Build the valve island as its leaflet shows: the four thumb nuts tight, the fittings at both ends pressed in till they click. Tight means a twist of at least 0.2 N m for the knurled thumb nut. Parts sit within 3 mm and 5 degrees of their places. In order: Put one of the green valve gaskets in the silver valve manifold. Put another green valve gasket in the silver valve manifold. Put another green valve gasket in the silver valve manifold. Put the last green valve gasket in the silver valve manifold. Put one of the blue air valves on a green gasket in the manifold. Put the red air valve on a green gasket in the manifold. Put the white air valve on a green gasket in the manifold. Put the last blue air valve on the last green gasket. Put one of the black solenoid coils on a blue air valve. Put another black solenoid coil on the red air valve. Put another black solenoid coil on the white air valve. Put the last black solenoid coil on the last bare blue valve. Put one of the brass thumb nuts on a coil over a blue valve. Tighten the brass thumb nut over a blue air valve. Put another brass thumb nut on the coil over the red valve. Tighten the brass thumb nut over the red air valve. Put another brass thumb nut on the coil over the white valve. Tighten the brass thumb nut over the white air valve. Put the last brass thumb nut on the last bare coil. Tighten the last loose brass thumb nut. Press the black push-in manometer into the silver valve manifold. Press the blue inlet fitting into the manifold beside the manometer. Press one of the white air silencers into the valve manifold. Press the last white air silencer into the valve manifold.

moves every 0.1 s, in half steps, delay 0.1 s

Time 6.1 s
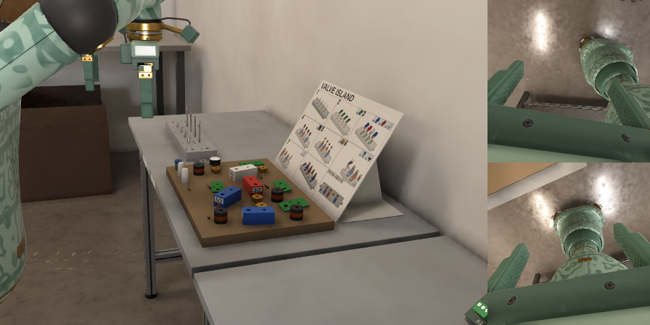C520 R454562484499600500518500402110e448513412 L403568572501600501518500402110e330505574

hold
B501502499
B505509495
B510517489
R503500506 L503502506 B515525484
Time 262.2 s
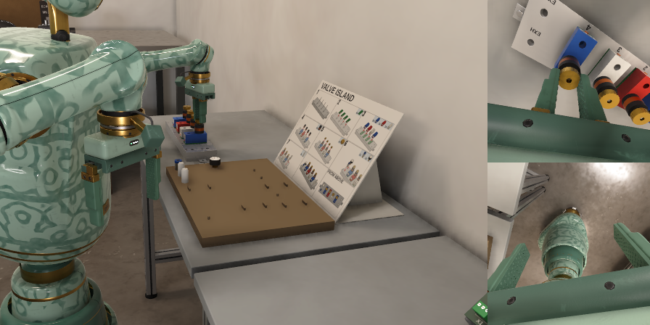C520 R454590431499600500445500416110e405551381 L465612650501600500457501590024e394571656

L497498498500614500500
L497498498500614500500e505522496
L496498499500608500500
L496498499500580500500e505518496
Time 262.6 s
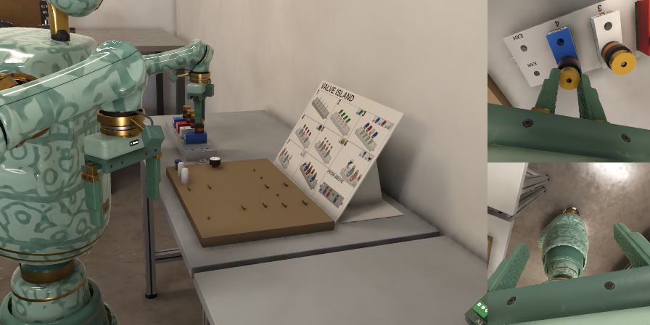C520 R454590431499600500445500416110e405551381 L465612649501600499531500595024e394574655

L497498501500550500512
L497498501500524500500
hold
hold
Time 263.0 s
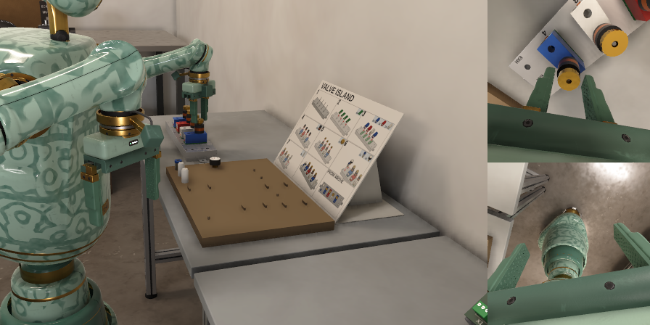C520 R454590431499600500445500416110e405551381 L464611650501600499560500580036e395577654

L500498500500492500500
L498498499500450500500e499490502
L498498499500406500500
L500500500500386500500e495480504
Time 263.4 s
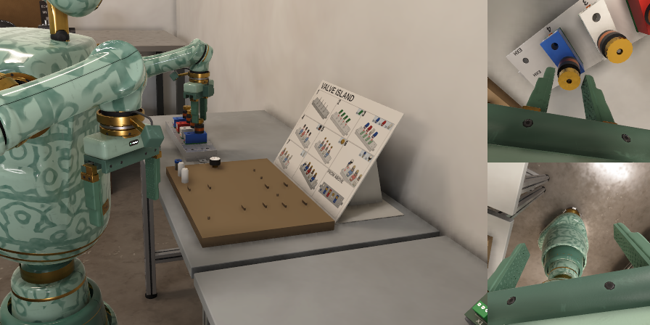C520 R454590431499600500445500416110e405551381 L464611649501600499537500593036e395576655

L500500500500384500500
L500498500500384500500e498480503
L500498500500382500500
L500498500500384500500e496484502
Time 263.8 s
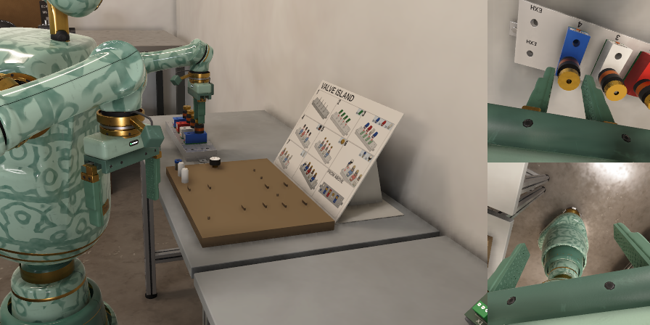C520 R454590431499600500445500416110e405551381 L465611650501600500442501581036e394570656

L498500499500384500500
L500500500500384500500e499488502
L500500500500384500500
L500498500500384500500
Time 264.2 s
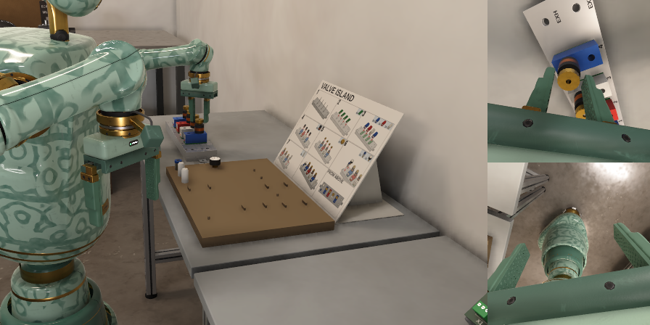C520 R454590431499600500445500416110e405551381 L465611650501600500400501506036e393567656

L498498499500382500500e497488501
L498500499500384500500
L499500502500384500500
L499500502500384500500e499488502
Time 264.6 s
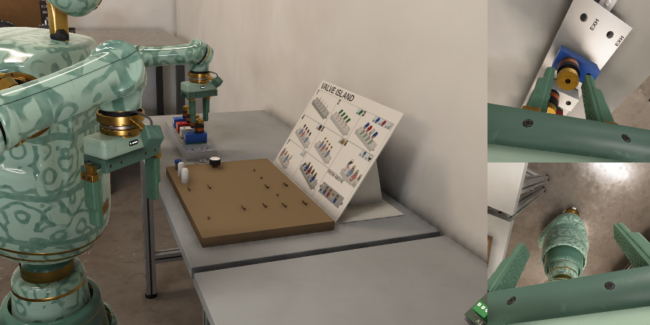C520 R454590431499600500445500416110e405551381 L464611650501600500425501434036e393564656

L500498500500384500500
L500498500498382499500e500490500
L500500500498384499500
L500500500500384500500
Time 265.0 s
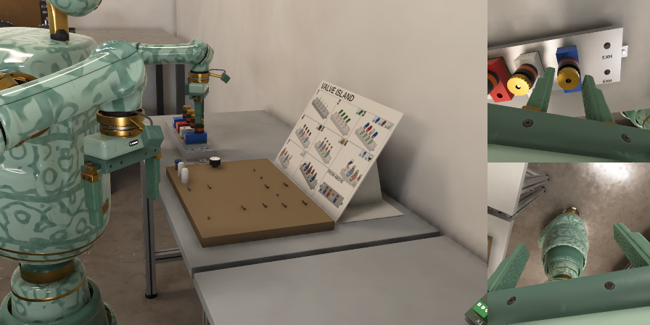C520 R454590431499600500445500416110e405551381 L465611650501600500516500401036e392561656

L498498499500384500500e500490500
L498498499500384500500
L499500502500384500500e500492500
L500500500500384500500
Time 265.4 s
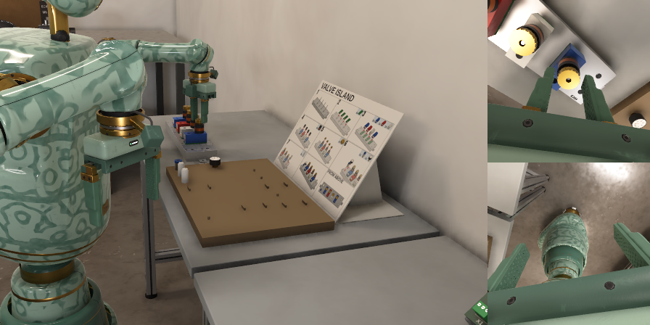C520 R454590431499600500445500416110e405551381 L464611650500600500587500450036e392558656

L500498500500390500500
L498498499500418500500e500492500
L500500500499450497464
L500500500501476498500
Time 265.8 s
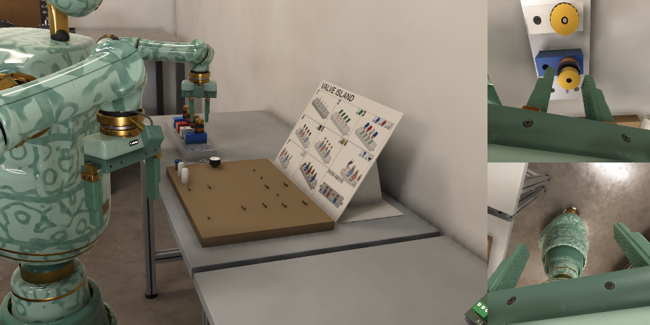C520 R454590431499600500445500416110e405551381 L465611650500600500600500507036e393556656

hold
L498498499500500500500
hold
hold
L498500499500546500500
